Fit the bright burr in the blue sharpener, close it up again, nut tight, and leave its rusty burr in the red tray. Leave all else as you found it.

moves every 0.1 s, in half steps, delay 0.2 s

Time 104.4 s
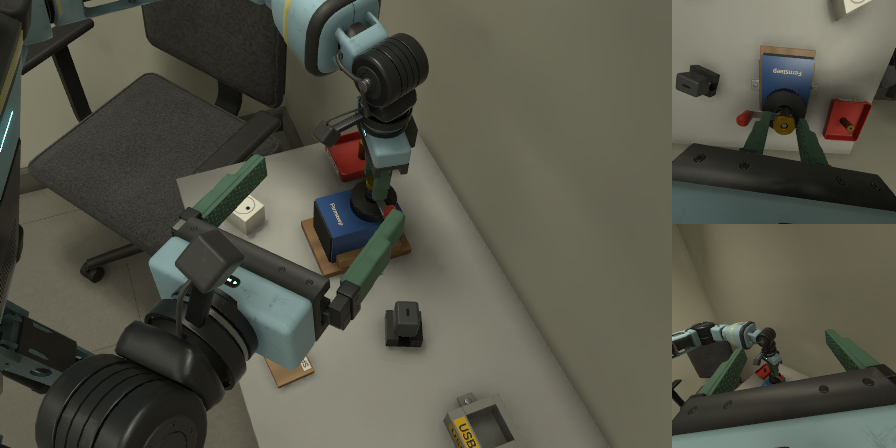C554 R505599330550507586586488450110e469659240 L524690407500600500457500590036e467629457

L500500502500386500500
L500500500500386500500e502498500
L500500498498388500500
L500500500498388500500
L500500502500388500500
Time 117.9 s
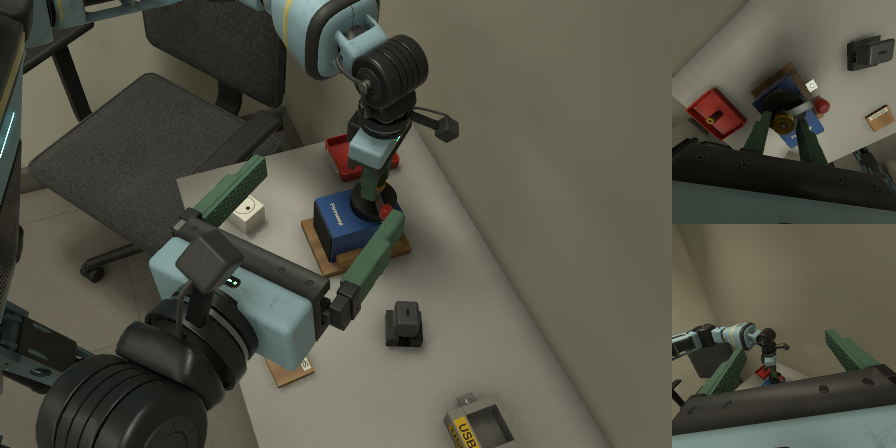C554 R505599330550507586586488450110e470659240 L524691408500600499476499403036e467631457

L500500500500386500500
L500500500500406500500
L500502500500428500477
L500500500500456500500
hold
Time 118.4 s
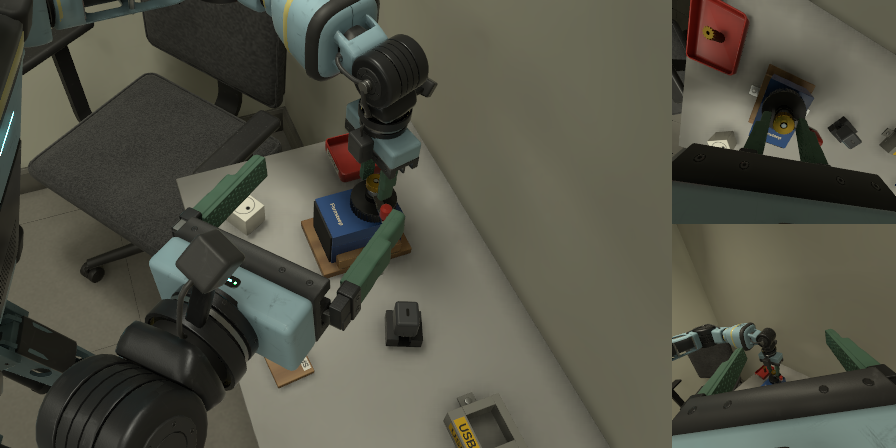C554 R505599330550507586586488450110e470659240 L524691408500600500564500423027e467633457

L500500498500518500500
L500500500500548500500
L500500500500580500500
L500500500500602500500
L500500498500612500500e502490500
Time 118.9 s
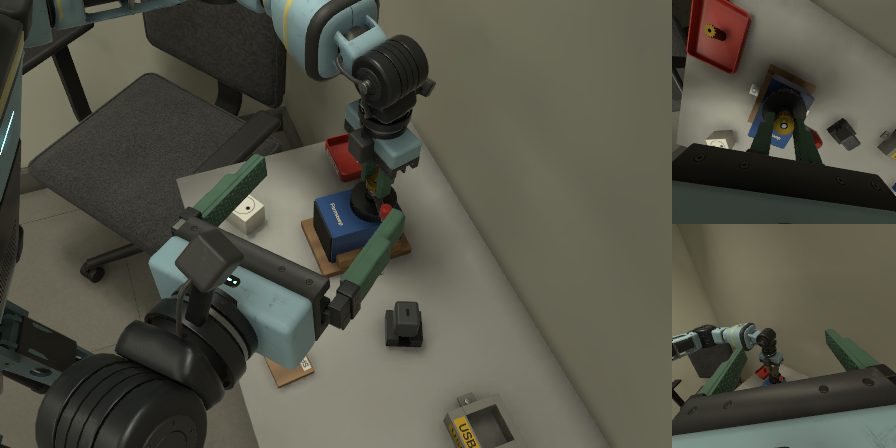C554 R505599330551507586586488450110e470659240 L524691408500600500541500409026e467633457

L500500498500614500500
L500500498502614500500
L500500500502614500500
L500500498500616500500
L500500498500616500500
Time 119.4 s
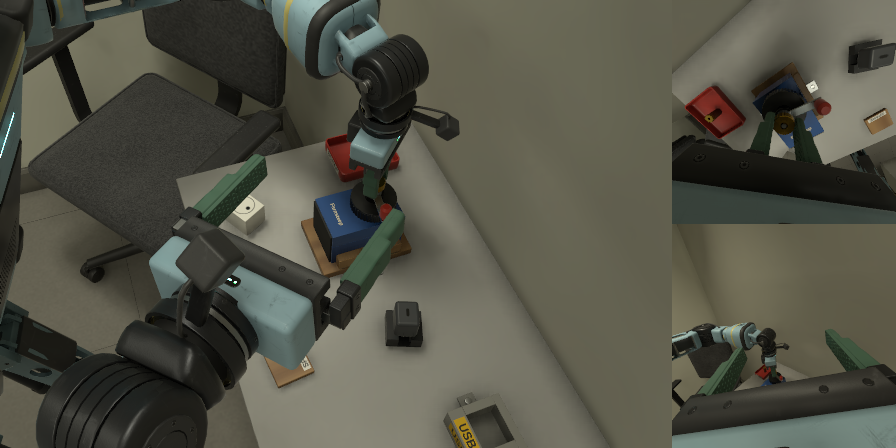C554 R505599330550507586586488450110e470659240 L524691408500600500440500420026e467631457

L500500498500614498500
L500500498500614498500
L500500498502614498500e500490500
L500500498502614498500
L500500498500614500500
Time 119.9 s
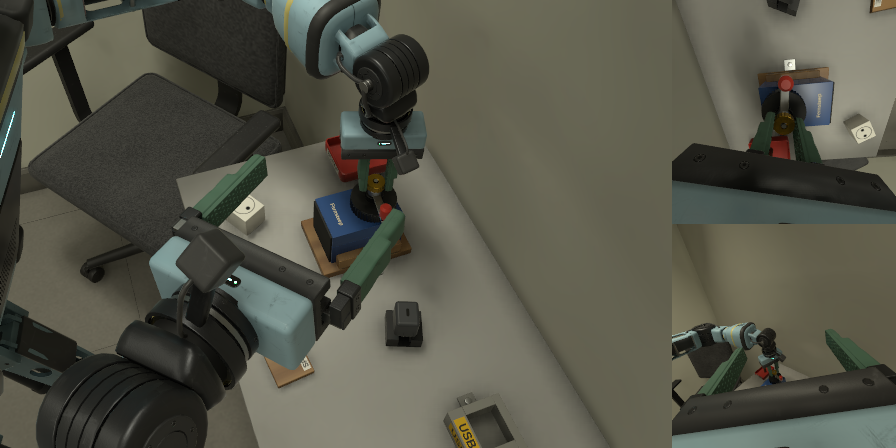C554 R505599330550507586586488451110e470659240 L524691408500600500401500515026e467630457

L500500498500612500500
L500500498500600500500
L500500498500588500500
L500500498500582500500
L500500500500582500500
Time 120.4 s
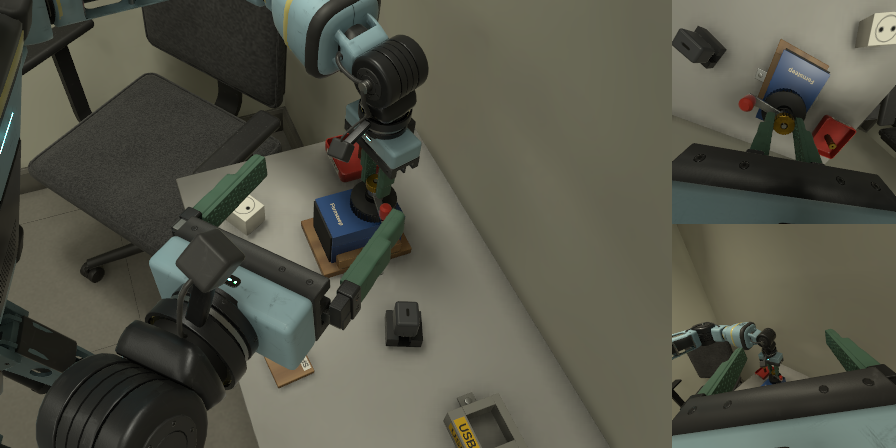C554 R505599330550507586586488450110e470659240 L524691408500600500457500590027e467629457

L500500500500580500500
L500500500500574500500
L500500498500550500500
hold
hold
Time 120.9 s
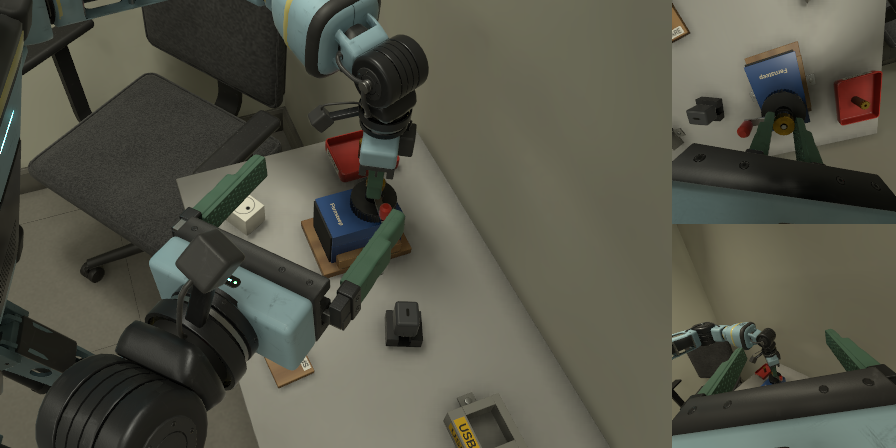C554 R505599330550507586586488450110e470659240 L524691408500600500519500598027e467629457

hold
L500500498500502500515
hold
hold
hold
L500492502
